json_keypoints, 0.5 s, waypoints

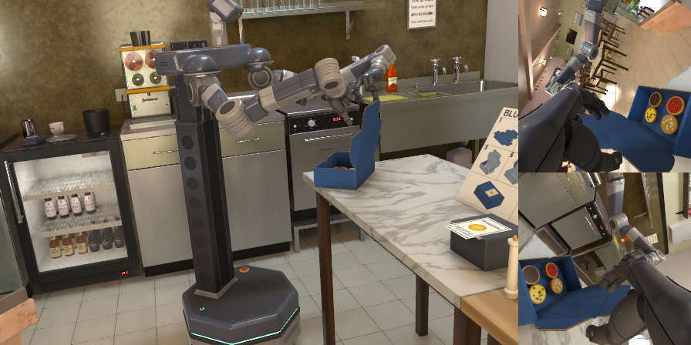R 571 -149 1076, 27 47 -84, -53 80 27, 60, tips 15 9 125, 24 84 126, 6 83 126, -10 40 66, -21 39 60. L 565 142 1079, 26 -47 -84, 54 80 -28, 59, tips 15 -10 124, 23 -84 125, 6 -84 125, -10 -40 66, -22 -39 59. Base. Camera 1030 -1554 1335, -47 84 -28, 88 47 -8
{"right": {"points": [538.6, -204.6, 1177.1, 592.3, -180.9, 1065.1, 550.1, -116.6, 1087.0], "thumb": [15.5, 8.5, 124.7], "index": [23.9, 83.7, 125.7], "middle": [5.9, 83.3, 125.7], "ring": [-9.6, 40.0, 66.0], "little": [-21.5, 38.9, 59.6]}, "left": {"points": [534.1, 198.1, 1180.1, 586.1, 173.1, 1067.7, 543.9, 110.3, 1089.8], "thumb": [15.2, -10.0, 124.1], "index": [23.5, -83.7, 125.4], "middle": [6.0, -84.0, 125.0], "ring": [-9.8, -40.1, 65.9], "little": [-21.8, -39.0, 59.5]}, "base": [0.0, 0.0, 0.000]}

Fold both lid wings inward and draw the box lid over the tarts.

{"right": {"points": [546.4, -201.7, 1177.9, 600.1, -178.6, 1065.8, 558.3, -114.5, 1087.2], "thumb": [15.5, 9.8, 124.7], "index": [23.9, 84.6, 125.7], "middle": [5.9, 82.3, 125.7], "ring": [-9.6, 40.1, 66.0], "little": [-21.3, 38.9, 59.6]}, "left": {"points": [548.7, 194.3, 1178.0, 601.3, 169.5, 1066.0, 559.7, 107.2, 1087.4], "thumb": [15.1, -10.7, 124.1], "index": [23.5, -82.8, 125.5], "middle": [6.0, -83.2, 125.0], "ring": [-9.9, -40.3, 66.6], "little": [-20.9, -39.1, 59.8]}, "base": [0.0, -0.6, 0.000]}
